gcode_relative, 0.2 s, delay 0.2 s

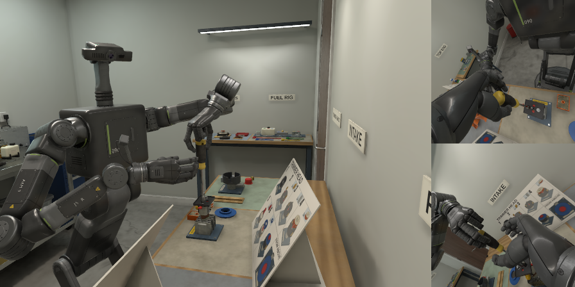R 383 -38 1179, 3 100 -2, 100 -3 1, 60, tips 15 9 124, 21 85 126, 4 84 125, -12 85 121, -28 87 109. L 395 36 1207, 1 1 -100, 57 82 1, 34, tips 15 -22 124, 24 -70 125, 6 -73 126, -10 -43 56, -22 -42 51. Base. Camera 928 -793 1420, -48 85 -20, 87 49 -3

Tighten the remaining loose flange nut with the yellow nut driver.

T1 G91 G1 X0.0 Y0.0 Z0.0 A0.0 B0.0 C0.0 S60.8
T2 G91 G1 X-0.1 Y0.1 Z-0.2 A0.1 B-0.2 C21.1 S37.4
T2 M100 (ring) 0.1 -0.3 -0.3
T2 M100 (little) -1.0 0.1 -0.5
